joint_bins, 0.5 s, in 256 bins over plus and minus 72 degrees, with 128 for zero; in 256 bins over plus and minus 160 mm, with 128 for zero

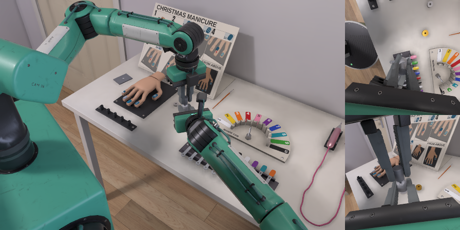R joints 74 28 -83 115 37 -30 42, 554 126 148, 39 87 -30, 91 -41 1, 19. L joints 106 34 -92 103 104 -94 150, 552 123 193, 0 0 -100, 99 -16 0, 16. Torso joints 474. Base. Camera 63 -448 793, 45 59 -67, 79 -61 0

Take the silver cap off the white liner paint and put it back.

128 128 128 128 128 128 128 32 128 128 128 128 128 128 128 24 128 128 128 128
